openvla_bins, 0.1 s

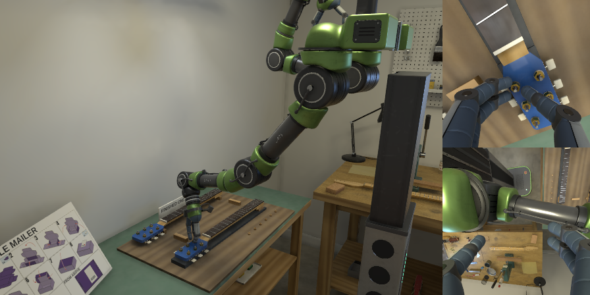R 436 -464 1391, 11 98 14, -83 2 56, 90, tips 0 -54 146, 12 53 147, -12 53 147. L -112 369 1427, -2 96 28, 37 26 -89, 13, tips 0 16 145, 12 -14 147, -12 -14 147. Base. Camera 1672, 1 -96 -27

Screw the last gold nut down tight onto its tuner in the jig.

128 128 128 128 128 128 182 128 128 128 128 128 128 128 128 128 128 128 128 128 84 115 27 128 128 128 128 128 128 128 128 128 128 128 128
